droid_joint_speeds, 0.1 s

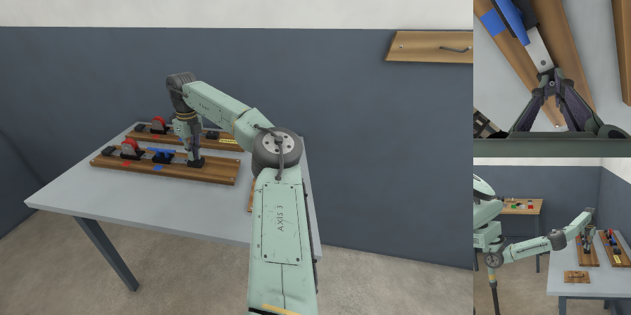R joints -8 106 -87 61 -77 100 -6, 718 400 63, 0 0 -100, 97 -25 0, 9. Torso joints 581. Base. Camera 238 33 467, 75 31 -58, 38 -93 0

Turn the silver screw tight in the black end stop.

[0.02, 0.06, -0.11, 0.01, 0.13, -0.07, 2.19, 1.00, 0.000, 0.000, 0.000, 0.00]
